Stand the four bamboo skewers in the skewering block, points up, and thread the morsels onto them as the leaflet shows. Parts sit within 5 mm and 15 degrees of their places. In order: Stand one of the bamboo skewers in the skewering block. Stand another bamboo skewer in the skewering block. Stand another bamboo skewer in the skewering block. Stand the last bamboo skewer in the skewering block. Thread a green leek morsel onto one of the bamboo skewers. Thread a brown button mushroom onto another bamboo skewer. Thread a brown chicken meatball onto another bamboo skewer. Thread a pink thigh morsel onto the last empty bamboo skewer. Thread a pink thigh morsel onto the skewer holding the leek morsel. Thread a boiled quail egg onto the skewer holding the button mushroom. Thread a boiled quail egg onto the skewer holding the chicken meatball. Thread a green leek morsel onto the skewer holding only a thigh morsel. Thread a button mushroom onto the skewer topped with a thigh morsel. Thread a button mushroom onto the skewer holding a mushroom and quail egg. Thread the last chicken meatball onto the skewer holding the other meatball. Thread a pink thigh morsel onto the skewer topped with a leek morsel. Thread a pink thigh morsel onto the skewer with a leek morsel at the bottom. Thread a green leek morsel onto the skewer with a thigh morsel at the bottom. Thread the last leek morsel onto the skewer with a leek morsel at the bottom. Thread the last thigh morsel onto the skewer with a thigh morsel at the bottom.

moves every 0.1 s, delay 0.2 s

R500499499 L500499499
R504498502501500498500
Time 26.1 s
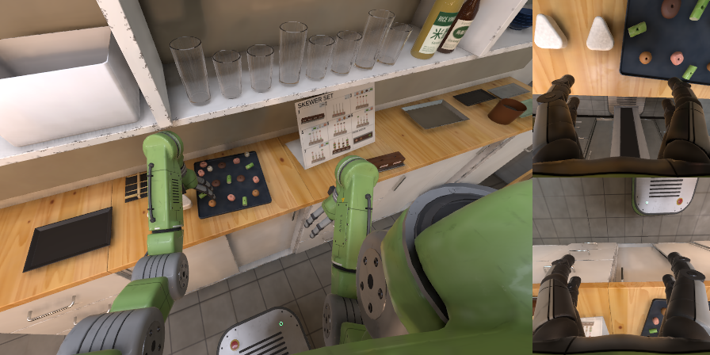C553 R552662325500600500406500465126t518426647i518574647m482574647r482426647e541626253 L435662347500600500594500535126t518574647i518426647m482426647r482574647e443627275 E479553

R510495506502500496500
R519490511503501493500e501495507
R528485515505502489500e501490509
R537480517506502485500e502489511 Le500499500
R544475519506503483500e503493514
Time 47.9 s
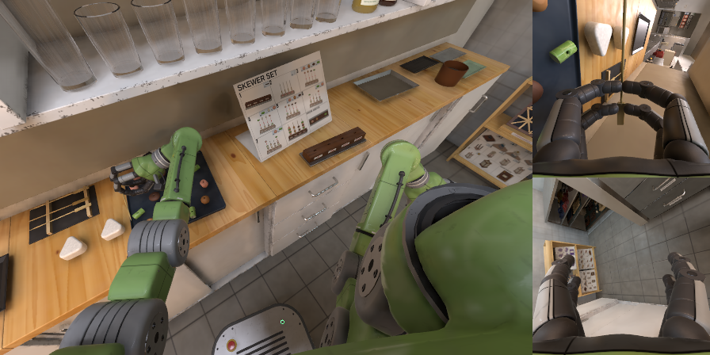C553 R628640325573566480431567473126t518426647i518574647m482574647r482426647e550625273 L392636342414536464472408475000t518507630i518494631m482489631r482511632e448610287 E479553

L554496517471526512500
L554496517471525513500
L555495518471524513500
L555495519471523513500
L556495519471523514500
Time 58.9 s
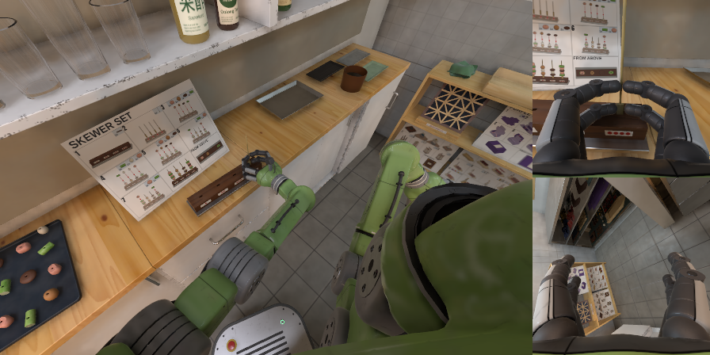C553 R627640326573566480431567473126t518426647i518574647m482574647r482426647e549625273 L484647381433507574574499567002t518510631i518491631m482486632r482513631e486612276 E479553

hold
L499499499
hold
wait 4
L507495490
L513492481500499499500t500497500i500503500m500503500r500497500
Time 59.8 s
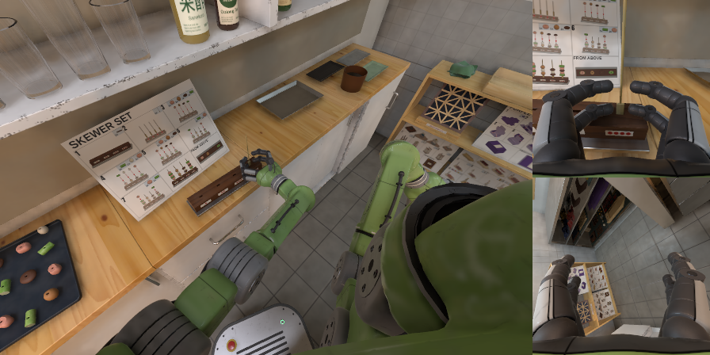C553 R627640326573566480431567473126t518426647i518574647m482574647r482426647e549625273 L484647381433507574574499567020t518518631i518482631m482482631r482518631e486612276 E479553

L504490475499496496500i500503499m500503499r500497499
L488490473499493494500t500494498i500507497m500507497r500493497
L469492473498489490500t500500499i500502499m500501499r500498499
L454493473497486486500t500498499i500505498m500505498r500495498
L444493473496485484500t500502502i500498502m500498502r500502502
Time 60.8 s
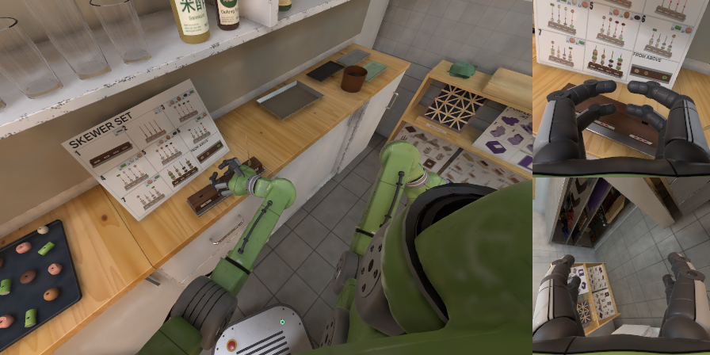C553 R628640326573566480431567473126t518426647i518574647m482574647r482426647e549625273 L458641357422537551549485586013t518515631i518486631m482485631r482515631e469621258 E479553

L437493470497485484500
L437494469497486484500
L438495469497487484500
L437495469497487484500
L437495469497487485500
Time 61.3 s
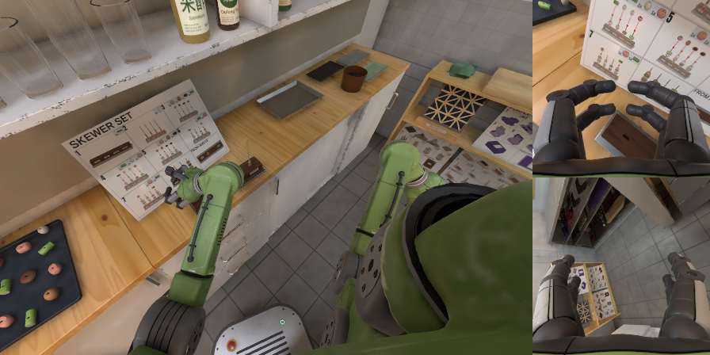C553 R628640326573566480431567473126t518426647i518574647m482574647r482426647e550625273 L426638342427562530522480595014t518515630i518485631m482485631r482515630e455621250 E479553

L437496469498487485500
L437498469498488485500
L437498470499488485500
L437499471499488485500
Re500501500 L437501471499489486500e468484508
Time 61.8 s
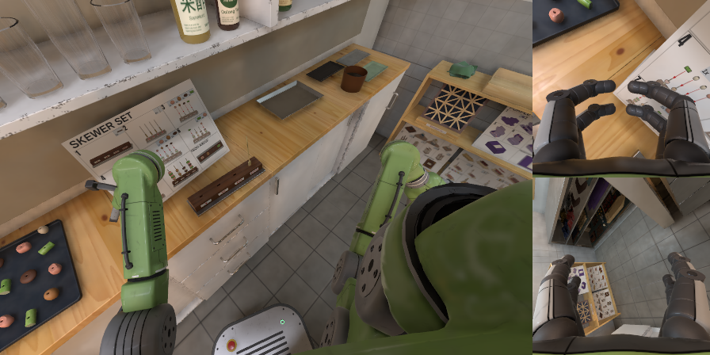C553 R628640326573566480431567473126t518426647i518574647m482574647r482426647e550625273 L394637326443581512495482598014t518515630i518485631m482485631r482515630e444617249 E479553

L436503473500489486500
L436504474500489486500
L435504474501489486500
L435504474501489486500
L437505475501490486500
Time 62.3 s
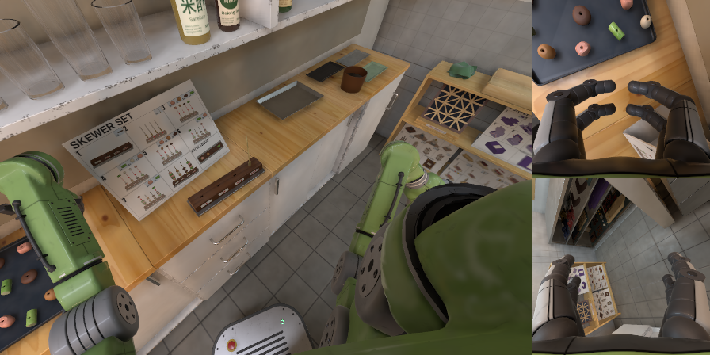C553 R628640326573566480431568473126t518426647i518574647m482574647r482426647e550625274 L362639312466594502471488595014t518515630i518485631m482485631r482515630e426610253 E479553

L439504475501490487500
L447503477501491489500
L456502480501492491500
L468502484502494493500
L478500488502496496500
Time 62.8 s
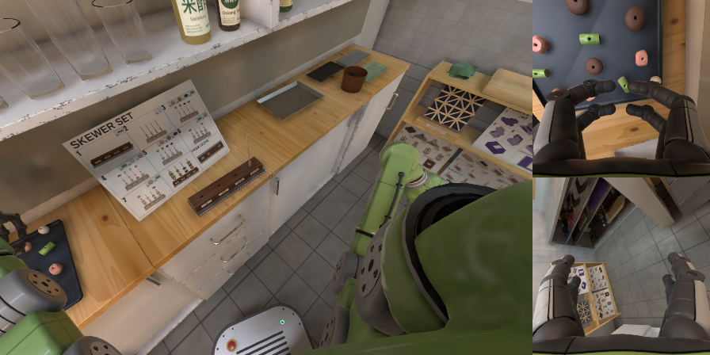C553 R628640326573566480431568473126t518426647i518574647m482574647r482426647e550625273 L331642299491600499452497588014t518515630i518485631m482485631r482515630e399597257 E479553

L487500493501497498500
L493499496
hold
L500499499
hold
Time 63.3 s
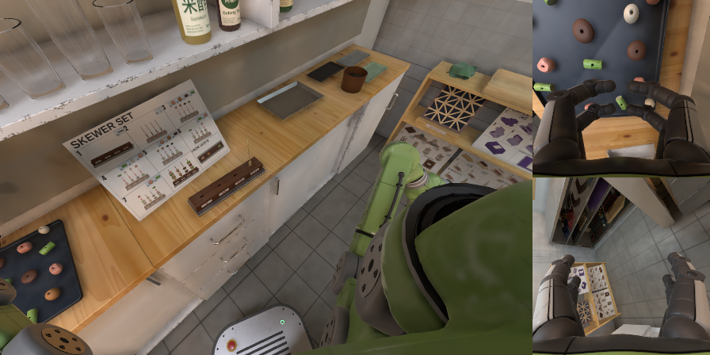C553 R628640326573566480431568473126t518426647i518574647m482574647r482426647e550625273 L320643293500600500445500584014t518515630i518485631m482485631r482515630e387589257 E479553

L501499499500500500500
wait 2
B500506503
B499516507
L499500499 B498528512
B498538517
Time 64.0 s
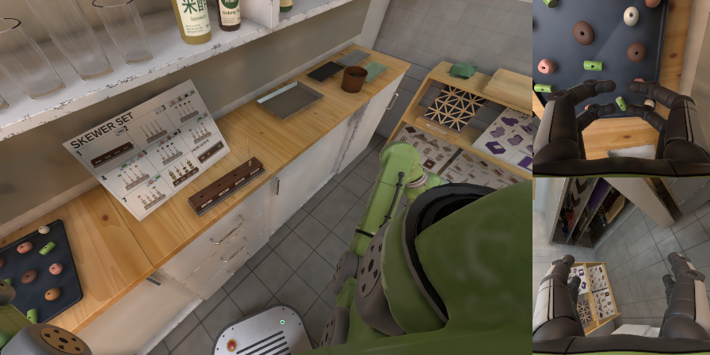C553 R628641326573566480431567473126t518426647i518574647m482574647r482426647e549625273 L319643293500600500445500584014t518515630i518485631m482485631r482515630e386589256 E479553

B497547521
B496554524
B496558526
B496560527
B496559526
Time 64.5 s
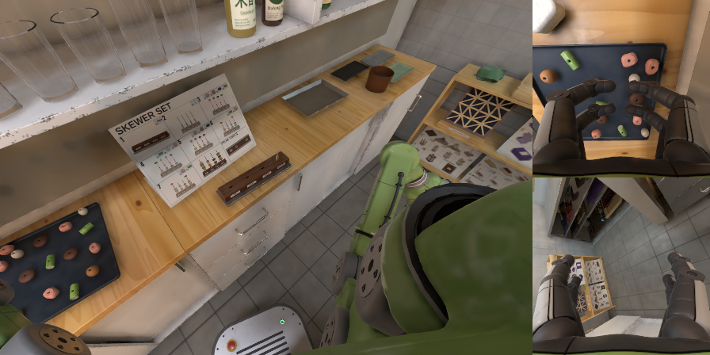C553 R628640325573566480431568473126t518426647i518574647m482574647r482426647e550625273 L319643293500600500445500584014t518515630i518485631m482485631r482515630e386589256 E479553

B495556525
B496550523
B497544520
B498534515
B499523510
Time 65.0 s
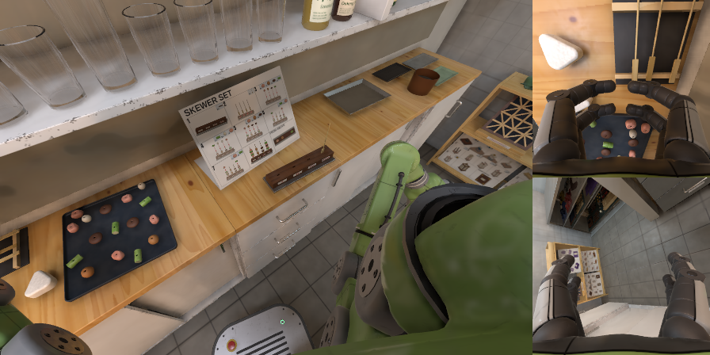C553 R628640326573566480432568473126t518426647i518574647m482574647r482426647e551625274 L320643293500600500445500584014t518515630i518485631m482485631r482515630e388589257 E479553

B499511505
hold
hold
hold
hold
